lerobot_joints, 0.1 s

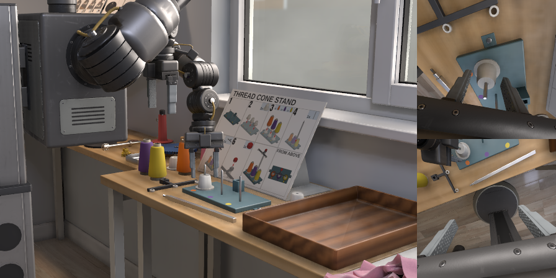R joints 130 -8 -98 120 -57 26 -137, 313 46 270, 0 0 -100, 0 -100 0, 110. L joints 93 21 -113 104 -57 3 60, 474 104 56, -7 -19 -98, 92 -38 1, 54. Torso joints 690. Base. Camera -324 -1345 482, 48 86 -19, 87 -49 1
{"right_j1.pos": 129.6, "right_j2.pos": -8.0, "right_j3.pos": -98.5, "right_j4.pos": 120.1, "right_j5.pos": -56.8, "right_j6.pos": 26.4, "right_j7.pos": -137.0, "right_grip.pos": 100, "left_j1.pos": 93.4, "left_j2.pos": 20.8, "left_j3.pos": -113.3, "left_j4.pos": 104.2, "left_j5.pos": -57.4, "left_j6.pos": 3.5, "left_j7.pos": 59.9, "left_grip.pos": 49, "t1.pos": 690.2, "forward.pos": 0.0, "left.pos": 0.0, "turn_left.pos": 0.0}

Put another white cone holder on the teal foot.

{"right_j1.pos": 129.6, "right_j2.pos": -8.1, "right_j3.pos": -98.5, "right_j4.pos": 120.0, "right_j5.pos": -56.8, "right_j6.pos": 26.4, "right_j7.pos": -137.0, "right_grip.pos": 100, "left_j1.pos": 97.4, "left_j2.pos": 25.5, "left_j3.pos": -113.0, "left_j4.pos": 106.8, "left_j5.pos": -60.2, "left_j6.pos": 6.3, "left_j7.pos": 58.2, "left_grip.pos": 58, "t1.pos": 690.2, "forward.pos": 0.1, "left.pos": 0.0, "turn_left.pos": 0.0}
